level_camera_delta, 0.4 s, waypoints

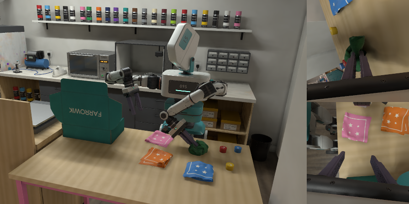R -84 566 1508, 31 94 -15, -42 0 -91, 80. L 278 712 1336, 71 59 -39, -51 81 29, 11. Base. Camera 747, 1 32 95, 100 -4 0

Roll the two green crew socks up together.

R500500500 L499499502500500500512 B500500500
